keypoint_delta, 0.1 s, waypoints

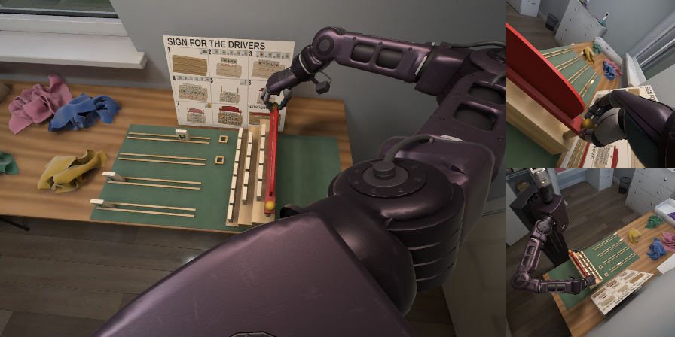R 66 446 419, 0 100 0, -100 0 8, 15, tips 13 28 104, 19 55 104, 3 56 104, -8 34 55, -18 33 50. Base. Head -32 64. Camera 656, 0 90 44, 100 0 0

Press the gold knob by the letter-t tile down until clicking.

R500503500485500501514500498t500507498i500496499m500496498r500501500l500500500 B500500500 E501500
